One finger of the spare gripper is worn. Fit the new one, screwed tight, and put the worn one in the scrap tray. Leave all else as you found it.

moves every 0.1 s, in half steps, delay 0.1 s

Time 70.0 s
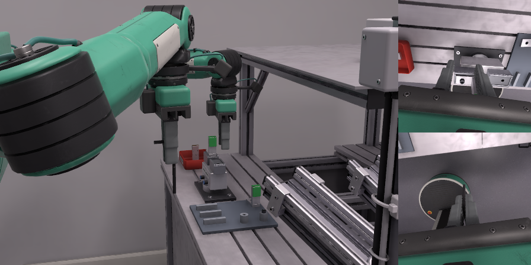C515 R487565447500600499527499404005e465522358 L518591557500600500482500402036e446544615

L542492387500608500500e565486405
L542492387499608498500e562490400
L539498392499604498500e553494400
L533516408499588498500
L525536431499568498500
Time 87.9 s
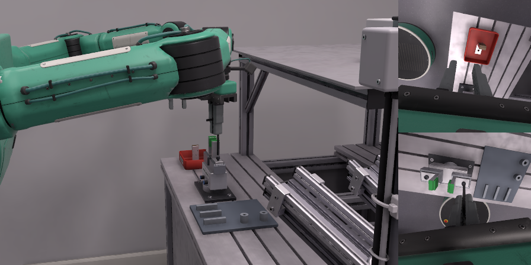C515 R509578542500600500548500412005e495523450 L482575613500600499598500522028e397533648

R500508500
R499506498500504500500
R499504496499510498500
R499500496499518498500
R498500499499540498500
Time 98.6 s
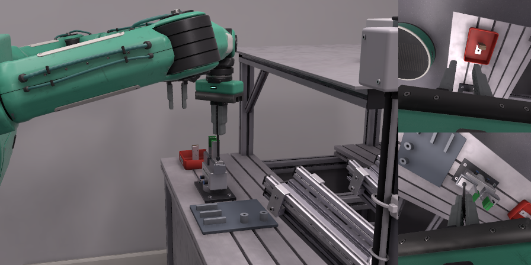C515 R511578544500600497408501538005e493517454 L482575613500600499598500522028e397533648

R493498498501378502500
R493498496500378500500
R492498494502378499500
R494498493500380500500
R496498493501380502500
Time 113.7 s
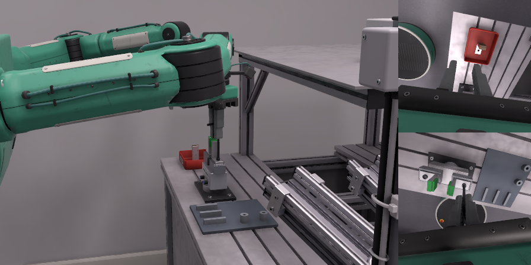C515 R509580543500600500541500409005e495526450 L482575613500600499598500522028e397533648

R499500502499618498500
R499500502499618498500
R501500502499618498500
R502500501499618498500
R502500501499620498500
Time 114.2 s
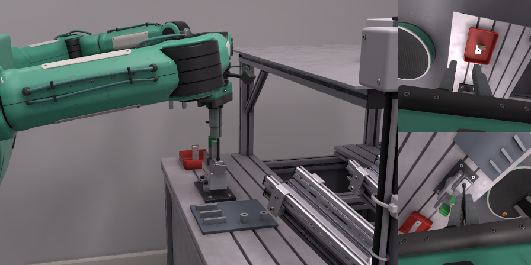C515 R509580544500600498441499419005e495524452 L482575613500600499598500522028e397533648

R504500501499620498500
R504500499499618498500
R504500499499620498500e496486507
R503500497499618498500
R503500497499618498500
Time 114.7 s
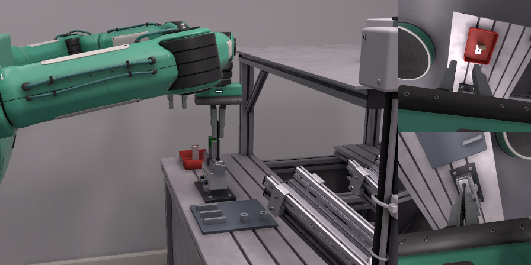C515 R511580545499600498401500513005e494521454 L482575613500600499598500521028e397533648

R505500495499618498500
R505500495499620498500
R502500493499620498500
R502500493498620499500
R500500494498618499500
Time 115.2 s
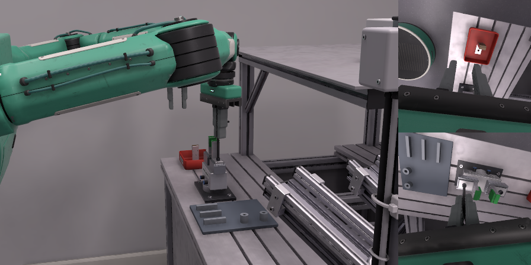C515 R512580544498600498464501593005e494518453 L482575613500600499598500522028e397533648

R500500492499618498500
R498500492499618498500e495480497
R498500492499618498500
R496500493498612499500
R496500495498586499500
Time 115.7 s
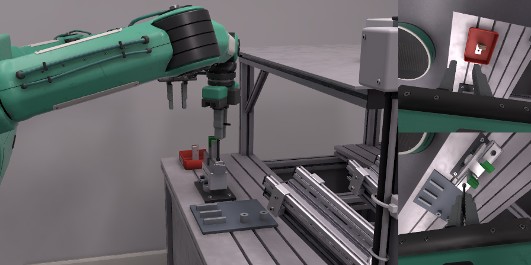C515 R511580542498600499563501578005e492513452 L482575613500600499598500522028e397533648

R496500495500556500500
R497500497500540500500
R497500497500536500500
R497500497500536500500
R497500497500536500500
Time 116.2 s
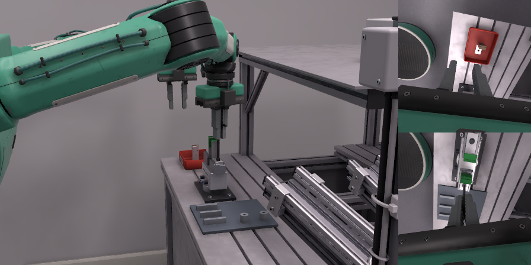C515 R511580542499600500588501547005e492511451 L482575613500600499598500522028e397533648

R497500497500528500500
R498500499500520500500
R499500498500514500500
R499500498500512500500
R499498498500498500500
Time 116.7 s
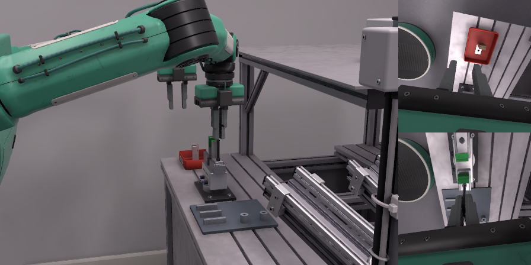C515 R511580542498600500595501531005e492510451 L482575613500600499598500522028e397533648

hold
hold
hold
hold
R498498499500494500500
R498494499500488500500 L500496494
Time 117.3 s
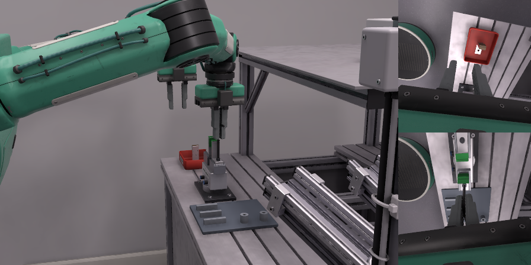C515 R511580542498600500594502535005e492510451 L482575613500600499598500522028e397533648

R497480497502486499500 L505486474494502500500
R498466492505486496500 L512476447487506499500
R497468480516468491500 L521480411479508500500
R496484470527446486500 L530492384473510499500
R496496462535432484500 L535500372471512500500e562512475
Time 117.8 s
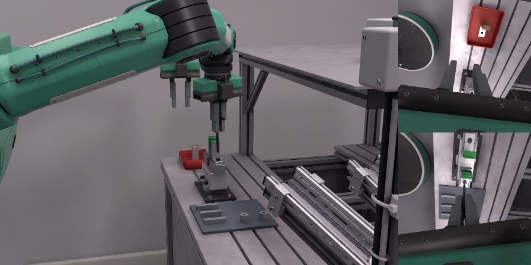C515 R511575539503599510581492558005e493509441 L486572597500599486599502516028e405534645

R493498460539428483500 L537500372469512500500e566508469
R489496461538426481500 L534500375469510500500
R487496462538426479500 L532498375468510498500
R489496461537430469500 L533498373468510496500
R493496460536436459500 L535498372467510494500
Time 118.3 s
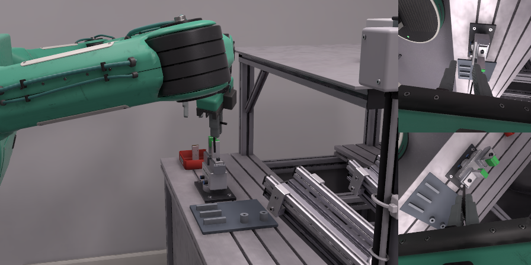C515 R509575530503589545527456586005e495521412 L496572565498591460600504505028e421538637

R493494460537438453500 L533500373469510494500e561528456
R491494461534440451500e476556405 L533498379470510496500
R492494463533446456500e473552418 L529496393474510495500
R492496469529454461500 L523500409476508496500
R492508479520466474500 L514508436485504498500
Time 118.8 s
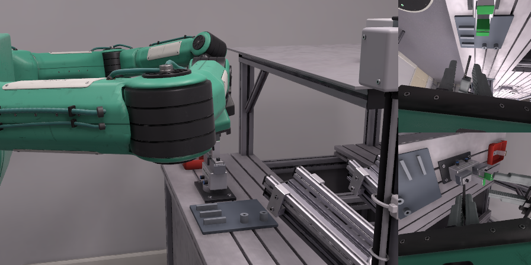C515 R507574520505569572464434566005e488533389 L505572535497579439600501496028e435545626

R495518489512480484500 L505514459491502498500
R497516497506490492500 L502510483
hold
hold
hold
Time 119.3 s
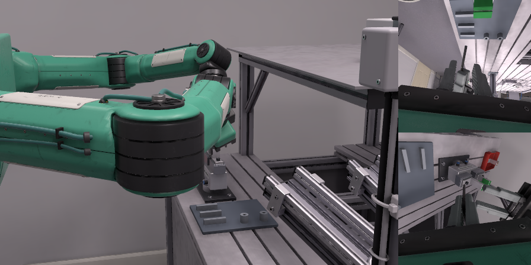C515 R507577519503565576453434558005e487538385 L506574530497577436600500495028e437547624

hold
hold
R497498503 L496500501
L497500503
hold
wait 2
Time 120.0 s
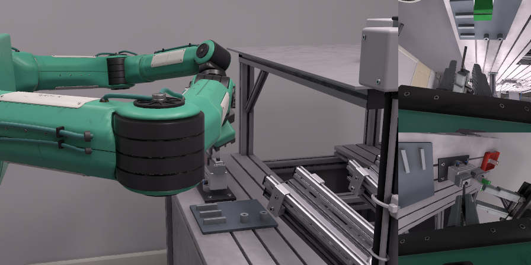C515 R506577519503565576453434558005e487538385 L506575530497577436600500495028e437548624

L495514483500498500490
L493528469502498501500
L492534465
L494524471
L495514483
